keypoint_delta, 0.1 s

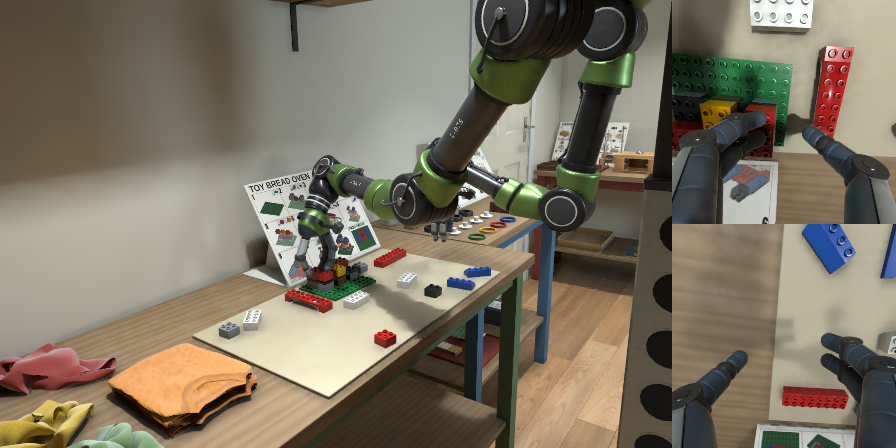R 291 416 1420, 0 100 -1, -48 -1 -88, 74, tips 0 -46 146, 12 45 147, -12 45 147. L -67 437 1216, 0 100 0, -67 0 -74, 36, tips 0 27 145, 12 -26 146, -12 -26 146. Base. Camera 1317, -1 26 97, 100 4 0

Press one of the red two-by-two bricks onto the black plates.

R501500500501500504497499496t500500500i500501500m500500500 L501515499497501496503501503t500500500i500500500m500499500 B500500500
